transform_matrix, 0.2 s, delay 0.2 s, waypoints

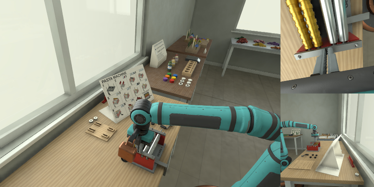R 547 101 114, 0 0 -100, -100 0 0, 5. Base. Camera 358 576 740, 34 -78 -53, -90 -43 6
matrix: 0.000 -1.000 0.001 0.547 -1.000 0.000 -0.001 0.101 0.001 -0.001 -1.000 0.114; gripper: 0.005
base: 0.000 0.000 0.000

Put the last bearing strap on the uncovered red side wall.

matrix: -0.006 -1.000 0.000 0.548 -1.000 0.006 -0.001 0.100 0.001 0.000 -1.000 0.108; gripper: 0.000
